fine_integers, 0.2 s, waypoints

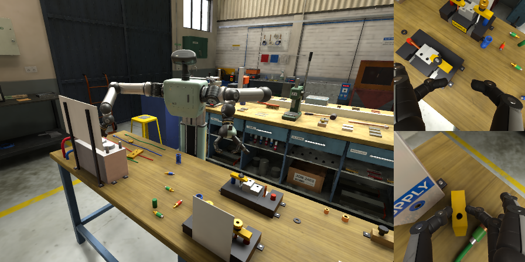R 487 -562 27, 31 -52 -80, -82 -57 5, 22, tips 0 -21 144, 23 83 143, 0 18 145, -23 86 142. L 542 463 190, 54 17 -83, 30 -95 0, 40, tips 0 30 129, 23 -101 131, 0 -28 130, -23 -103 129. Base. Camera 1462 664 655, -87 -35 -35, -38 93 2
48726,-56181,2728,24000,-12330,7701,2172,0,-2127,14371,2303,8302,14269,0,1815,14530,-2303,8575,14202,54241,46316,18983,-28862,-4405,-8870,3993,0,2970,12898,2303,-10095,13071,0,-2793,13049,-2303,-10261,12914,0,0,0

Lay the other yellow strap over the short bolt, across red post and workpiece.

48815,-54835,6536,24318,-11885,7852,673,0,-192,13576,2303,7870,14500,0,-902,13230,-2303,8924,13950,54203,46315,19011,-28861,-4406,-8878,4000,0,2958,12917,2303,-10322,12849,0,-2748,13065,-2303,-10253,12923,9,9,2
